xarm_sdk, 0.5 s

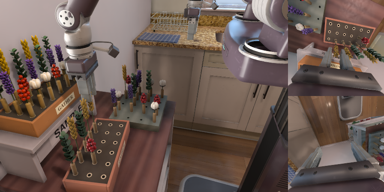R 285 -300 248, 0 0 -100, 0 100 0, 94. L 514 274 199, -1 0 -100, -19 98 0, 28. Base. Camera 196 694 511, 27 -80 -54, -95 -32 -1
right.set_servo_cartesian([284.8, -299.9, 247.5, 180.0, -0.1, -180.0])
right.set_gripper_position(850)
left.set_servo_cartesian([514.4, 273.7, 198.9, 179.8, -0.5, -169.3])
left.set_gripper_position(252)
base.move(0.0, 0.0, 0.0)

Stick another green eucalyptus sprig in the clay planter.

right.set_servo_cartesian([284.9, -299.8, 247.5, 180.0, 0.0, -180.0])
left.set_servo_cartesian([513.6, 273.0, 217.9, 179.9, -0.4, -169.3])
base.move(-0.2, 0.2, 0.0)
